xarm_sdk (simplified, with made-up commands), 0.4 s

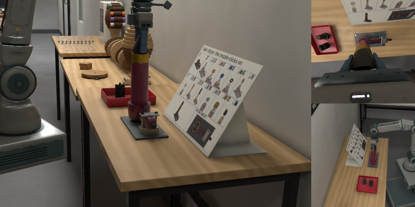R 442 -141 267, -1 0 -100, -36 -93 0, 58. Base. Camera -388 -1275 471, 60 75 -27, 79 -62 3
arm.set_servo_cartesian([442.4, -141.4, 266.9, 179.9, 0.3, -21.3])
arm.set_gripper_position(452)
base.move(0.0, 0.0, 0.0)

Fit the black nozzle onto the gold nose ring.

arm.set_servo_cartesian([442.4, -141.3, 267.8, 179.9, 0.4, -21.3])
arm.set_gripper_position(614)
